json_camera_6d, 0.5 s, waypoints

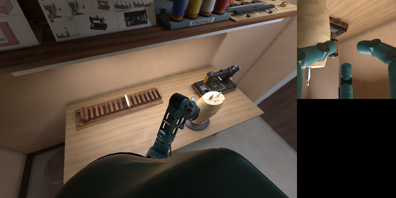R 235 44 697, 30 -12 95, -59 -80 9, 36, tips 0 -26 153, 23 13 152, -22 13 152. Base. Head -36 54. Camera 897, 0 -59 -81
{"arm": {"position": [0.235, 0.044, 0.697], "rotation": [-0.748, 0.588, 0.308, -0.593, -0.801, 0.088], "gripper": 0.036, "thumb": [0.000, -0.026, 0.153], "index": [0.023, 0.013, 0.152], "middle": [-0.022, 0.013, 0.152]}, "base": [0.000, 0.000, 0.000], "head": [-0.628, 0.941]}

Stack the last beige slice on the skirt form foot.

{"arm": {"position": [0.080, 0.036, 0.822], "rotation": [-0.747, 0.649, 0.145, -0.662, -0.746, -0.071], "gripper": 0.036, "thumb": [0.000, -0.026, 0.153], "index": [0.023, 0.013, 0.153], "middle": [-0.022, 0.013, 0.152]}, "base": [0.000, 0.000, 0.000], "head": [-0.627, 0.941]}
